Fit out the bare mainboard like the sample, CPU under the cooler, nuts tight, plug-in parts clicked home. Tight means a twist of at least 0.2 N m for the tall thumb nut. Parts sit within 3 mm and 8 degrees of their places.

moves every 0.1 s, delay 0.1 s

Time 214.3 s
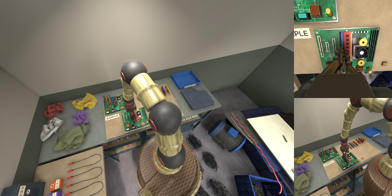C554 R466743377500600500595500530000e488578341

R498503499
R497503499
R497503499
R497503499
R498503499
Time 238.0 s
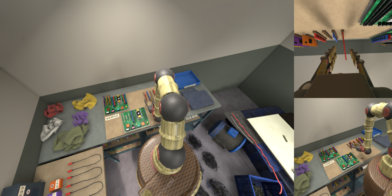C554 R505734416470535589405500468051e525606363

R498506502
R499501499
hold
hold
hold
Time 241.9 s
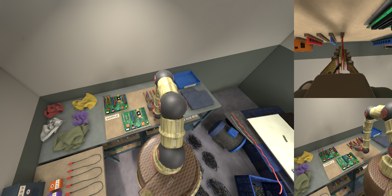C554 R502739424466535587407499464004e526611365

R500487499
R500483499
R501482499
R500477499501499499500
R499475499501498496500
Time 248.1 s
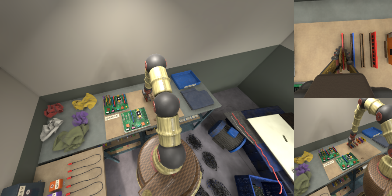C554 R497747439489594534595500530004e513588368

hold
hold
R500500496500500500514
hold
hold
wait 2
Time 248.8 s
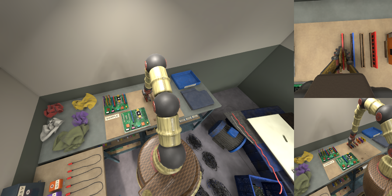C554 R497747438489594533595501530006e513588368

hold
hold
hold
R501493497
R501483497
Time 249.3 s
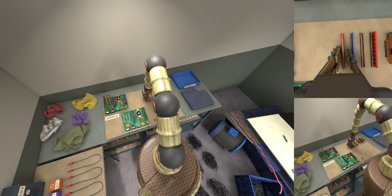C554 R497747438489594533595501530020e513589368

R500478498500502501500
R500483497499505502500
R500489496498508502500
R500491497498509503500
R500490497498510503500
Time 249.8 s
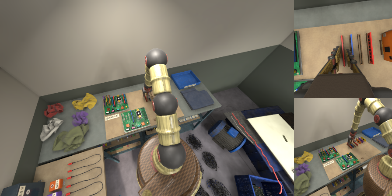C554 R498740439489594533597503524020e513581369

R501492497497514504500
R500495497495517505500
R500497497495518505500e498503502
R500496498495519505500
R502498495493525506500
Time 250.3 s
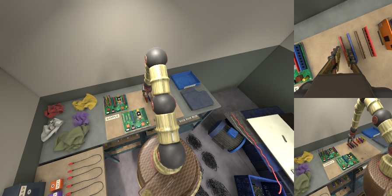C554 R497738439489594531599512500020e513580369

R501491500493532508500
R502497498492537509500
R501499499492539509500
R501498500492540508500
R500498499492541508500
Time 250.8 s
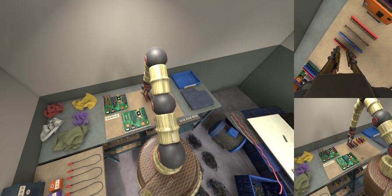C554 R498737439491597524582520447020e513580368

R500497499493541507500
R500497499493541507500
R500497499493541506500
R500498499493541505500
R500498500493541505500
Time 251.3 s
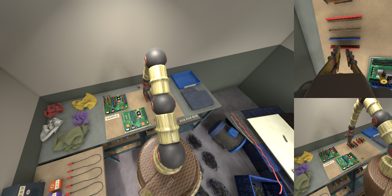C554 R498736439494599515522516404020e513581369

R500498500493542504500
R500498499493542503500
R499497499493541502500
R499497499494541502500
R500498500494542501500
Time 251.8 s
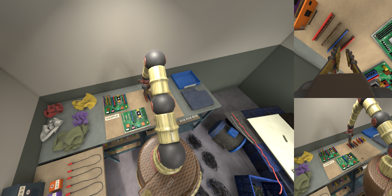C554 R498736439496600506450503413020e512584370

R500501499494540501500
R500502499495535500500
R500505499496527499500
R500507499498518499500
R500507499499509500500
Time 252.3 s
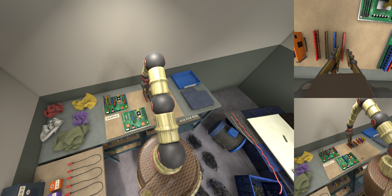C554 R498738439497600498407497465020e512589373

R500503498500503500500
hold
hold
hold
R499503499
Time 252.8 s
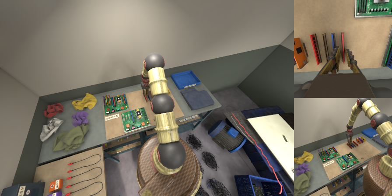C554 R498740439497600498405497469020e512590373

R499509500501500500500
R499512499
R500511499
R500510498
R500508498
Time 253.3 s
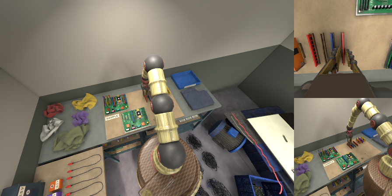C554 R498745440497600499405497469020e511594375

R499503499
hold
R500498499
R500498498500500500480
hold
hold
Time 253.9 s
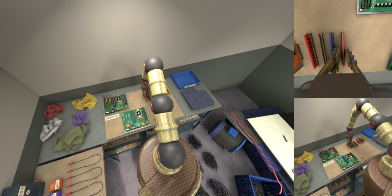C554 R497748440497600498405497469020e511596376

hold
hold
hold
hold
hold
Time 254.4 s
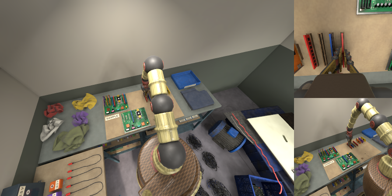C554 R497748440497600498405497469005e511596376

hold
hold
hold
hold
R500492499
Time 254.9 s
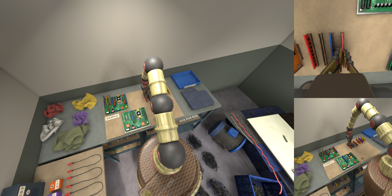C554 R497748440497600498405497469004e511596376

R500485498
R500475498501499501500
R499469495500496501500
R496463490500488501500
R493462483500478501500
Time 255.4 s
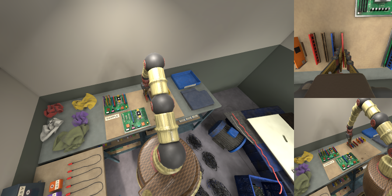C554 R497739439496600499406496467004e512589372

R490471477501468501500
R488482472501462502500
R487492470501460502500
R487495472501459503500
R488497471501459503500
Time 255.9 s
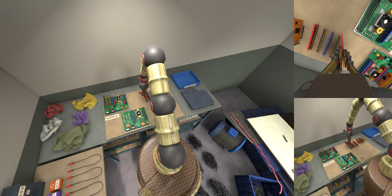C554 R492727428494600499438496422004e510575365

R488496471502459503500
R488497470502459503500
R487496470503459503500
R488496470503459503500
R488497471503459503500
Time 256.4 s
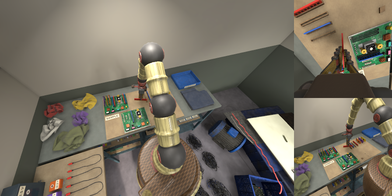C554 R486726414491600497507498400004e507569359

R487497471503459503500
R487497471503459503500
R488496471504459503500
R488496471504460504500
R488496470504460504500
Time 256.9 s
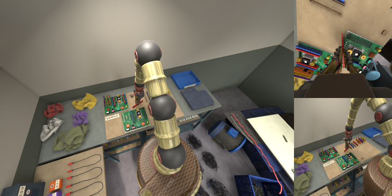C554 R479725398488599496577507437004e503564353

R487497471505459504500
R488499471505459504500
R488502471505460503500
R490509475504465503500
R492518479504472503500
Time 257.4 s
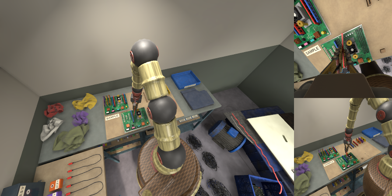C554 R473725385485599495599515497004e499561349

R495525486503480502500
R497527492502488502500
R499523495501494501500
R501517497
R501508498500499500500
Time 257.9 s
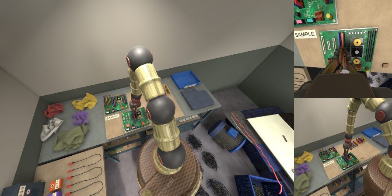C554 R470738379484599494594517529004e495570352

hold
hold
hold
R501501499
R501504499501500501500
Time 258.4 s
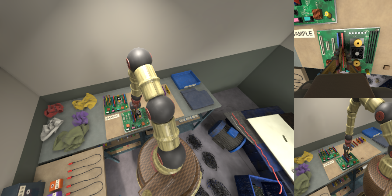C554 R470740378484599494594517530004e494572354

R500506499
R500505499
R500503499
R501502498500500499500
R500502498501500498500
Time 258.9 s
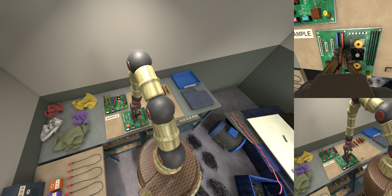C554 R470743379483598495594517530004e494574354

R500502498501500498500
R500502498501500498500
R500502499500500498500
R500502499501500498500
R499503498501500498500
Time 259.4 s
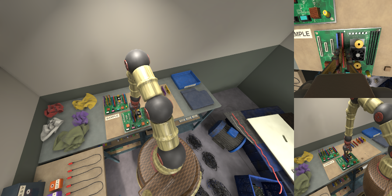C554 R469743379487599496594514530004e491574355

R499503498501500497500
hold
R500503499501500498500
R500504499501500498500
hold
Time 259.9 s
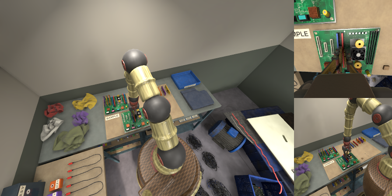C554 R469743379491600498595509531004e488574355

R500503499
hold
hold
R500508499500500499500
R500513499
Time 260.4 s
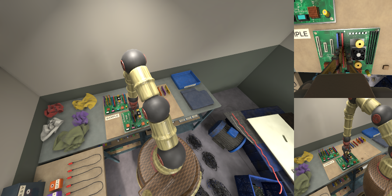C554 R469744379492600498595508531004e487574355

R500517499500500498500
R500518499
R500519499
hold
R501519499500500499500
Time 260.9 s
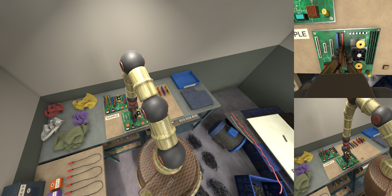C553 R467745381494600498595506531004e484576358

hold
hold
R501512499
R501505499
R501500499
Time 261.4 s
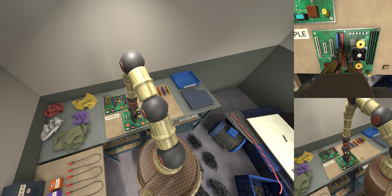C553 R468745380494600498595506531004e485575357

R501497499
hold
R501496499
hold
hold
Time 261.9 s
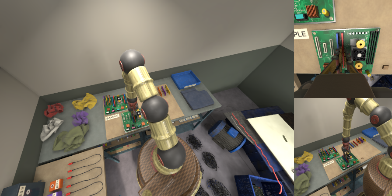C554 R469744378495600498595505531004e486574354

R501497499
R501498499500500500510
R501498499500500500503
hold
hold
hold
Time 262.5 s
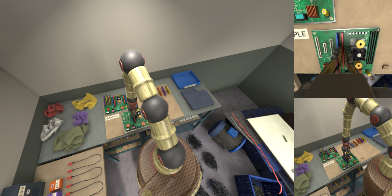C554 R469744378495600498595505531010e486574354

hold
hold
hold
hold
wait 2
R502500500
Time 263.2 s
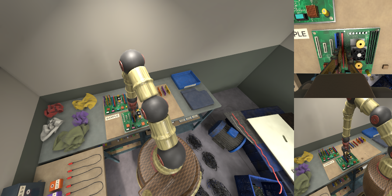C554 R469744378495600498595505531008e486574354

hold
R502499499
hold
hold
R501493499
R501488499
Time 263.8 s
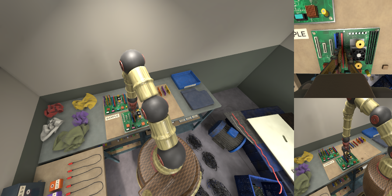C554 R469745378495600498595505531008e486574354

R496487498
R490491495500500499500
R483496493501500498500
R479499491501500497500
R481501492501500497500
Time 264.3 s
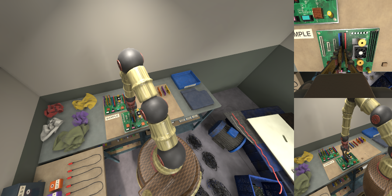C554 R465740377496600499595504531008e483571350

R485502494
R493505496500501499500
R499507499
R503505501
R505502501
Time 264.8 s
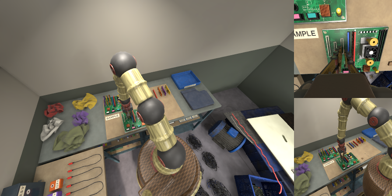C554 R459743375500600500595500530008e478574349

R506499501
R506498500
R504498500
hold
hold
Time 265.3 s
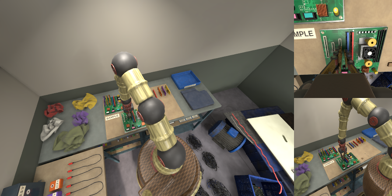C554 R461744375500600500595500530008e478574349

R502488501
R505477504500500500513
R515471517
R527474528
R535482538
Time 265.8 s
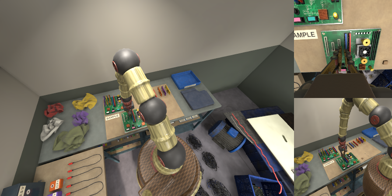C554 R464737378500600500595500530009e483569348

R539491542
R540497544
R539499544
R539499543
R539499542
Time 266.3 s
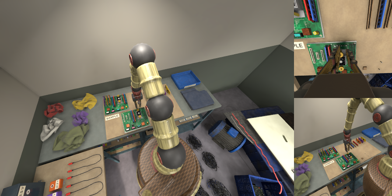C554 R482732399499600499595501530021e499569356

R539499542
R538499543
R538499542
R538499542
R538499542
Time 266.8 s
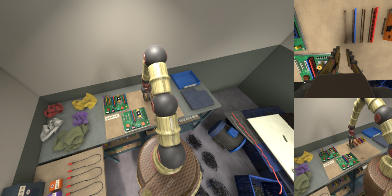C554 R502733422499600499595501530021e513576365

R536500541
R532501535
R527503529
R522506524
R519509521
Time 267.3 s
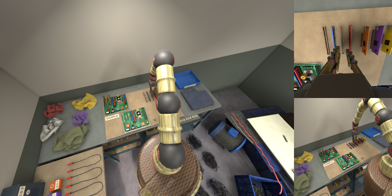C554 R519734442499600499595501530021e523586372

R514512515501499500500
R508512508
R503507502
hold
hold
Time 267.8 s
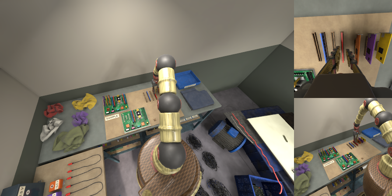C554 R526740449499600499595501531021e527594376

hold
hold
hold
hold
R499498499
hold
